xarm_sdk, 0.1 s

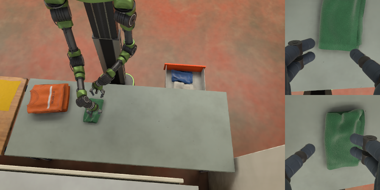R 593 -17 994, 4 -12 -99, 0 -99 12, 54, tips 0 -36 145, 12 35 147, -12 35 147. L 428 -20 994, 29 -13 -95, -3 -99 12, 54, tips 0 36 145, 12 -35 147, -12 -35 147. Base. Camera 1106 405 2599, -40 -2 -91, -8 100 2
right.set_servo_cartesian([593.2, -17.3, 993.7, 172.9, -2.2, 0.3])
right.set_gripper_position(365)
right.move_thumb(0.0, -36.3, 145.4)
right.move_index(11.5, 34.7, 146.6)
right.move_middle(-11.5, 35.1, 146.6)
left.set_servo_cartesian([427.7, -20.0, 994.0, 172.5, -17.0, 0.6])
left.set_gripper_position(365)
left.move_thumb(0.0, 36.3, 145.3)
left.move_index(11.5, -34.9, 146.8)
left.move_middle(-11.5, -34.9, 146.7)
base.move(0.0, 0.0, 0.0)

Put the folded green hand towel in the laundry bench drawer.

right.set_servo_cartesian([594.8, -20.8, 992.8, 172.9, -2.2, 0.3])
right.set_gripper_position(368)
right.move_thumb(0.0, -35.9, 145.5)
right.move_index(11.5, 35.1, 146.6)
right.move_middle(-11.5, 35.0, 146.7)
left.set_servo_cartesian([429.3, -23.3, 993.5, 172.7, -17.0, 0.5])
left.set_gripper_position(368)
left.move_thumb(0.0, 37.1, 145.3)
left.move_index(11.5, -35.3, 146.9)
left.move_middle(-11.5, -35.6, 146.7)
base.move(0.1, -0.4, 0.0)
